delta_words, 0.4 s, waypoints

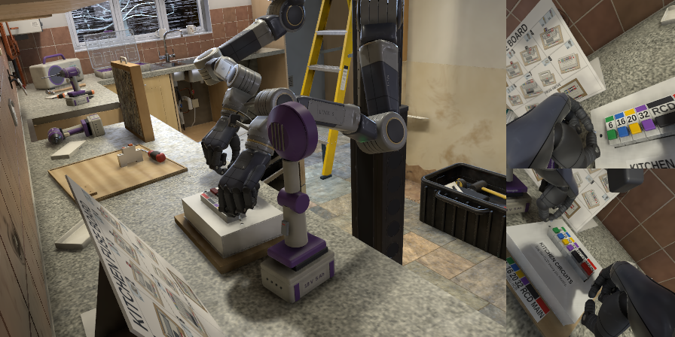R -104 389 958, 0 100 0, -65 0 -76, 0, tips 18 37 106, 19 56 108, 6 43 74, -10 40 66, -21 39 60. L -67 403 754, 0 100 0, 71 0 70, 0, tips 18 -36 106, 19 -53 108, 7 -44 67, -10 -41 60, -22 -41 54. Base. Camera 1402, -4 37 93, 99 10 0

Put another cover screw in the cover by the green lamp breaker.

R down 1 tipaway 0 open 1t500500501i500500500m500500500r500500499l500500501 L right 2 down 6 away 8 tipaway 0 open 1t500498499i501504498m500500500r500500500l500500500 B500500500
